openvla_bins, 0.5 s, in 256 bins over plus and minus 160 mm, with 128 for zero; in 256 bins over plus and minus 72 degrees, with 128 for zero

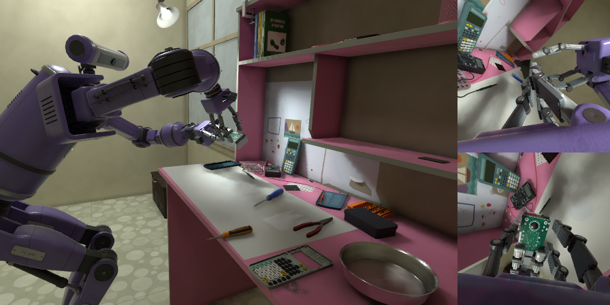R 12 -80 1064, 40 80 45, -68 59 -44, 68. L -16 -67 1121, 60 13 -79, -40 -80 -44, 0. Camera 328, 2 -98 -21

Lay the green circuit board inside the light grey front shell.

131 133 131 128 128 128 135 128 128 128 128 128 128 0
